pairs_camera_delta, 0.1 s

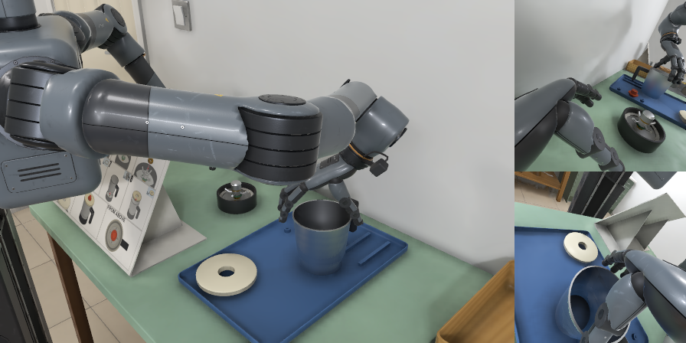R 122 92 923, 4 89 45, -98 -6 21, 96, tips 17 -25 116, 30 118 116, 6 119 118, -19 119 114. L -60 -20 1284, 3 87 -49, -99 9 9, 96, tips 17 13 122, 29 -106 123, 6 -107 125, -13 -40 66. Base. Camera 618, -4 -89 -45

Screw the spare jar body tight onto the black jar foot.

R: position x=+0 y=+4 z=+2 rotation rx=+0.0 ry=+0.0 rz=-0.1 thumb thumb_x=+0 thumb_y=+1 thumb_z=+0 index index_x=+0 index_y=+0 index_z=+0 middle middle_x=+0 middle_y=+0 middle_z=+0 ring ring_x=+0 ring_y=+0 ring_z=+0 | L: position x=+0 y=+0 z=+0 thumb thumb_x=-1 thumb_y=+0 thumb_z=+0 index index_x=+0 index_y=-1 index_z=+0 middle middle_x=+0 middle_y=+0 middle_z=+0 ring ring_x=+0 ring_y=+0 ring_z=+0 | base forward=+0 left=+0 turn_left=+0.0
